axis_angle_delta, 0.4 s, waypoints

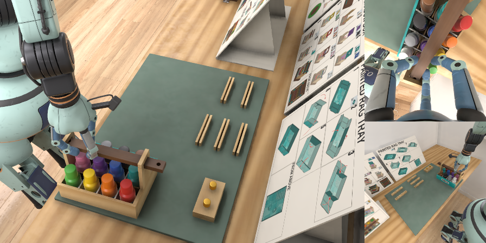R 254 -207 132, 9 3 -100, -8 -100 -4, 28, tips 0 -24 146, 18 10 145, -16 12 145. Base. Camera 601 -722 821, -17 68 -72, 97 26 2

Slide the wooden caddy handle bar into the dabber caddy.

position: 0.2 0.1 0.1; rotation: 0.06 -0.18 -0.98 0.2; gripper: 1.3; thumb: 0.0 0.9 -0.3; index: -0.1 -0.4 -0.1; middle: -0.3 -0.7 -0.1
base: 0.0 0.0 0.0
